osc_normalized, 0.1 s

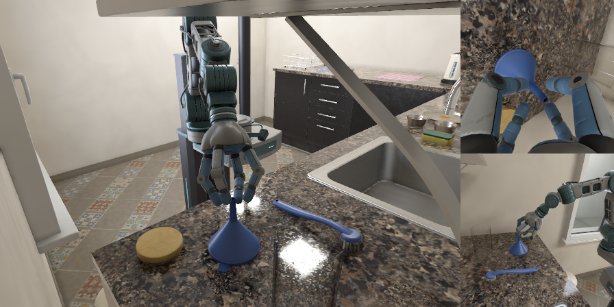R 519 -393 121, 49 -29 -82, 39 -77 50, 45, tips 0 -32 157, 33 0 157, 0 33 157, -32 0 157. Camera 927 -721 450, -71 57 -40, 63 77 -3

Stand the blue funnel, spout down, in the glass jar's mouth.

[0.009, -0.007, -0.031, 0.000, 0.000, 0.000, 0.47, 0.000, -0.013, 0.000, 0.015, 0.000, 0.000, 0.000, 0.014, 0.000, -0.014, 0.000, 0.000]
